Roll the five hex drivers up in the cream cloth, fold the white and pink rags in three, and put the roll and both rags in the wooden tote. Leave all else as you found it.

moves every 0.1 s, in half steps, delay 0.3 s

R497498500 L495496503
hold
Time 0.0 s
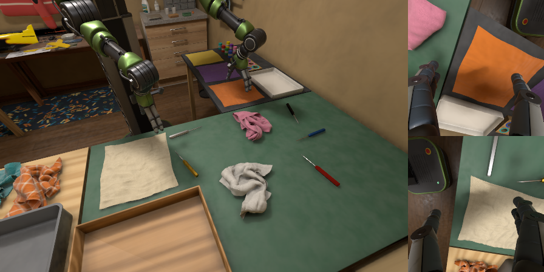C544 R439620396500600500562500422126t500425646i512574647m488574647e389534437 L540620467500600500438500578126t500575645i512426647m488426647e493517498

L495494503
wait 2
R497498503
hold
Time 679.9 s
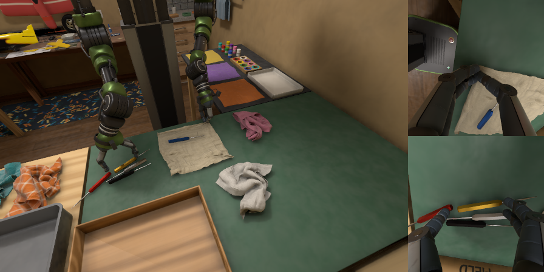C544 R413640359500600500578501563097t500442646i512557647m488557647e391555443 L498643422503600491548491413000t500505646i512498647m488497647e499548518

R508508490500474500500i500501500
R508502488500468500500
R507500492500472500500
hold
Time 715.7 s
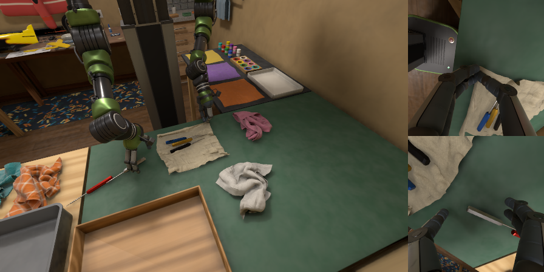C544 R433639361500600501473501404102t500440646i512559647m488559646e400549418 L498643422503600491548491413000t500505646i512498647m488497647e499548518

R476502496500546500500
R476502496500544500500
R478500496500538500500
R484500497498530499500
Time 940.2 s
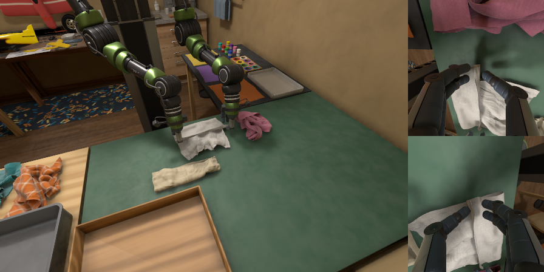C544 R466638390491596526469473591022t500480646i512519647m488519647e398554440 L521639409491596526520528406021t500520646i512482647m488481647e478562483

R501494498498500499500 L497494497496500499500
R505488493494500498500 L497488490494502498500
R509480486491500497500 L496480482491504497500
R511476481487500495500 L496474475486504497500
R512472477485500495500 L496472471484506497500
R513472475485500495500 L494472468484506497500
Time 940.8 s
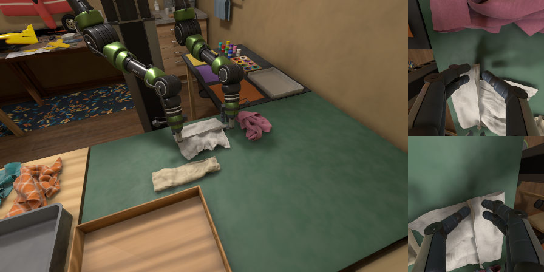C544 R466638390491596525469473591022t500480646i512519647m488519647e398554440 L521638408492596525520526406021t500520646i512482647m488481647e478562483

R516474472485500495500 L496476464484506497500
R518482468483500494500 L495482460483506494500
R522492461483500494500 L496490452483504494500
R524500457483500494500 L495498447483504494500
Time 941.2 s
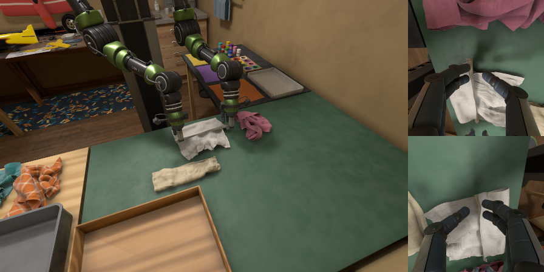C544 R468634386494598518469481593022t500480646i512519647m488519647e398554441 L521634403494598518518519403021t500520646i512482647m488481647e477562484

R527506454483500494500 L497504444483504494500
R527508452483500494500 L497508444480504495500
R527508454481500493500 L497508444480504495500
R525506454481500493500 L496508446481504493500
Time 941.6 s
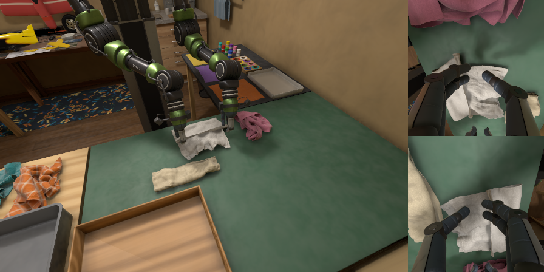C544 R472632379497600509468491594022t500480646i512519647m488519647e399553440 L520632395497600509515509402021t500520646i512482647m488481647e478562483

R520506462485500495500 L496506452485504495500
R517504470489500496500 L496504463489504496500
R509502482492500497500 L497502478492502497500
hold
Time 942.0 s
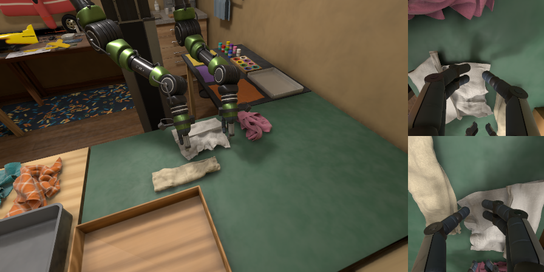C544 R477634371500600499468501595022t500480646i512519647m488519647e404550436 L520634386500600499513499401021t500520646i512482647m488481647e479561479

hold
L497498501
hold
hold
